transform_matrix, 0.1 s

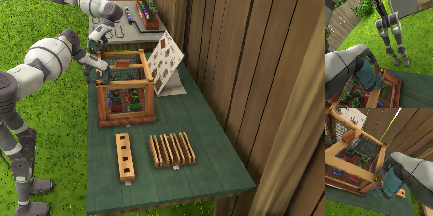R 538 -186 248, -1 0 -100, 99 -12 -1, 14, tips 25 34 132, 26 80 135, 9 56 79. L 539 166 251, 0 1 -100, 79 61 1, 13, tips 24 -34 133, 26 -80 135, 9 -55 79. Base. Camera 576 -1374 939, 18 80 -58, 98 -20 3
right matrix: 0.115 0.993 -0.010 0.538 0.993 -0.116 -0.001 -0.186 -0.002 -0.010 -1.000 0.248; gripper: 0.014; thumb: 0.025 0.034 0.132; index: 0.026 0.080 0.135; middle: 0.009 0.056 0.079
left matrix: -0.610 0.793 0.003 0.539 0.793 0.610 0.005 0.166 0.002 0.005 -1.000 0.251; gripper: 0.013; thumb: 0.024 -0.034 0.133; index: 0.026 -0.080 0.135; middle: 0.009 -0.055 0.079
base: 0.000 0.000 0.000

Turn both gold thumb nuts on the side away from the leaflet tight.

right matrix: -0.250 0.968 -0.006 0.540 0.968 0.250 0.008 -0.186 0.009 -0.004 -1.000 0.249; gripper: 0.019; thumb: 0.025 0.030 0.133; index: 0.025 0.083 0.135; middle: 0.009 0.056 0.080
left matrix: -0.869 0.495 0.004 0.540 0.495 0.869 0.002 0.168 -0.002 0.004 -1.000 0.252; gripper: 0.019; thumb: 0.024 -0.031 0.133; index: 0.025 -0.084 0.135; middle: 0.009 -0.055 0.086
